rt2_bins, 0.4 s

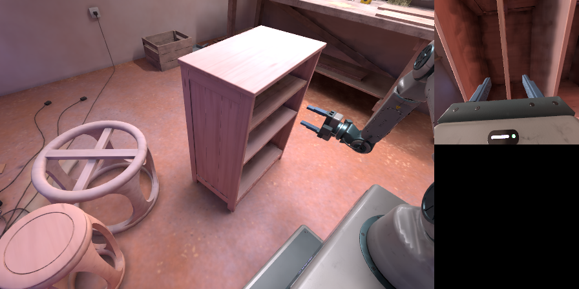R 484 -395 608, 99 15 1, 1 0 -100, 70. Camera 201 346 1135, 53 -46 -72, -64 -77 2

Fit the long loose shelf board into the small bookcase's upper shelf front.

1 128 128 128 128 128 128 94
